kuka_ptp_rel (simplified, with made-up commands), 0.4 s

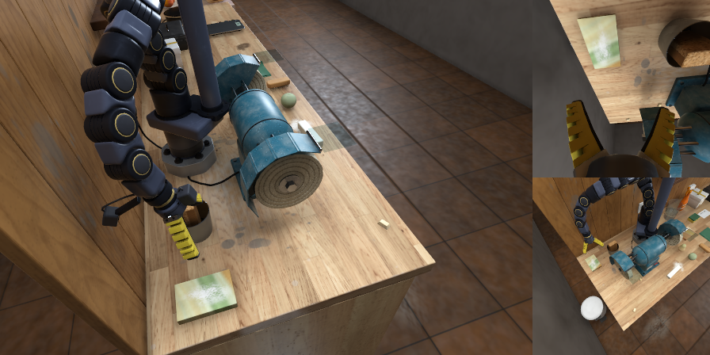R joints -6 10 -30 20 72 25 67, 302 301 189, -22 23 -95, -84 -54 6, 79. Camera 526 600 630, -61 -38 -70, -47 88 -7

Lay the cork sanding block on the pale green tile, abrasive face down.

PTP_REL {A1 -10.22, A2 -2.84, A3 1.73, A4 8.72, A5 8.54, A6 -1.20, A7 -30.46}
GRIP(78.1)
